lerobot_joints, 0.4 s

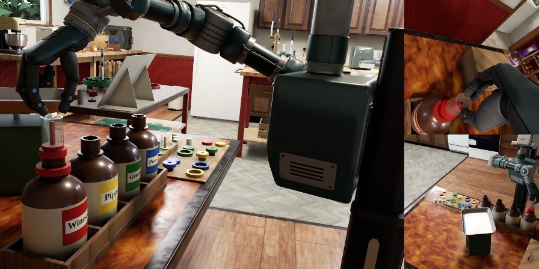R joints 116 -13 -85 71 103 -62 20, 419 347 1068, -1 -1 -100, 36 93 -1, 19, tips 16 30 124, 24 64 125, 6 64 125, -10 41 66, -22 39 59. Torso joints 576. Base. Camera -111 764 1202, 47 -84 -25, -86 -50 7
{"j1.pos": 115.8, "j2.pos": -12.9, "j3.pos": -85.4, "j4.pos": 70.9, "j5.pos": 102.6, "j6.pos": -61.9, "j7.pos": 19.9, "grip.pos": 20, "thumb_x.pos": 15.6, "thumb_y.pos": 29.9, "thumb_z.pos": 124.1, "index_x.pos": 23.6, "index_y.pos": 63.7, "index_z.pos": 125.3, "middle_x.pos": 6.5, "middle_y.pos": 63.7, "middle_z.pos": 125.2, "ring_x.pos": -9.7, "ring_y.pos": 40.7, "ring_z.pos": 65.6, "little_x.pos": -21.8, "little_y.pos": 38.9, "little_z.pos": 59.1, "t1.pos": 576.1, "forward.pos": 0.0, "left.pos": 0.0, "turn_left.pos": 0.0}

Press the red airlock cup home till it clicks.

{"j1.pos": 115.3, "j2.pos": -12.8, "j3.pos": -85.9, "j4.pos": 71.4, "j5.pos": 102.1, "j6.pos": -61.3, "j7.pos": 20.3, "grip.pos": 16, "thumb_x.pos": 15.1, "thumb_y.pos": 32.5, "thumb_z.pos": 123.5, "index_x.pos": 23.6, "index_y.pos": 61.9, "index_z.pos": 124.8, "middle_x.pos": 6.4, "middle_y.pos": 61.7, "middle_z.pos": 124.5, "ring_x.pos": -9.7, "ring_y.pos": 40.4, "ring_z.pos": 66.0, "little_x.pos": -21.5, "little_y.pos": 38.9, "little_z.pos": 59.5, "t1.pos": 576.0, "forward.pos": 0.0, "left.pos": -0.1, "turn_left.pos": 0.0}
